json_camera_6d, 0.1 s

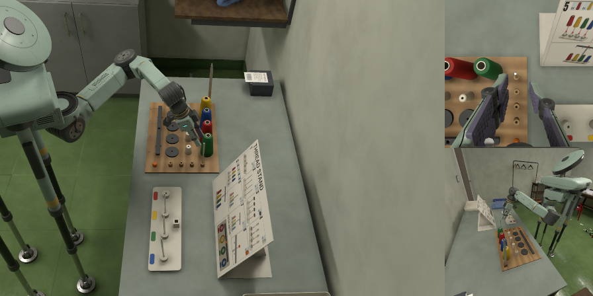R -99 -37 1633, 33 61 72, 6 75 -66, 32. Base. Camera 2187, 8 -66 -74
{"arm": {"position": [-0.099, -0.037, 1.633], "rotation": [0.943, -0.258, -0.210, 0.056, 0.746, -0.664], "gripper": 0.032}, "base": [0.000, 0.000, 0.000]}

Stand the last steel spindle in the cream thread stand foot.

{"arm": {"position": [-0.096, -0.042, 1.638], "rotation": [0.942, -0.261, -0.212, 0.058, 0.748, -0.662], "gripper": 0.032}, "base": [0.000, 0.000, 0.000]}
